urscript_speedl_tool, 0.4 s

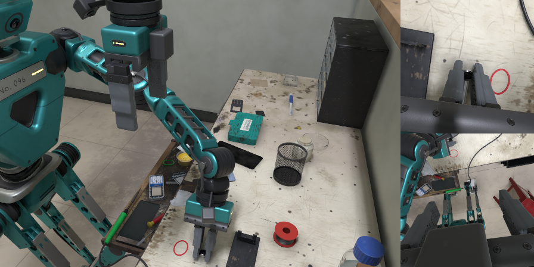R -81 231 428, 0 100 0, -31 0 -95, 94. L 17 609 446, -11 93 -36, -95 0 31, 16. Camera 627, 1 55 83, 100 -2 0

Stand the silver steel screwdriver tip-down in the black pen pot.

speedl(in_tool([0.000, 0.000, 0.000, 0.00, 0.00, 0.00]), a=5) # right
rq_move(0) # right
speedl(in_tool([0.028, -0.039, -0.145, 0.20, 0.26, -0.13]), a=5) # left
rq_move(254) # left
